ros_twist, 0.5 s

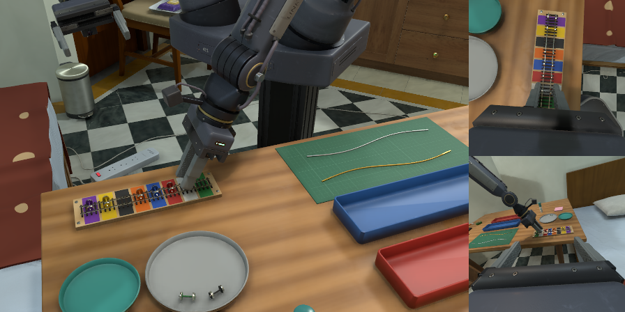R 447 -149 190, 47 83 -28, 84 -52 -13, 110. L 546 139 34, 35 -27 -90, -61 -79 0, 24. Camera 1018 539 523, -68 -43 -59, -54 84 0

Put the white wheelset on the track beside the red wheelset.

right_twist: {linear: {x: 0.000, y: 0.000, z: 0.000}, angular: {x: 0.00, y: 0.00, z: 0.00}}
right_gripper: {position: 0.110}
left_twist: {linear: {x: 0.003, y: -0.002, z: -0.013}, angular: {x: 0.00, y: 0.00, z: 0.00}}
left_gripper: {position: 0.022}
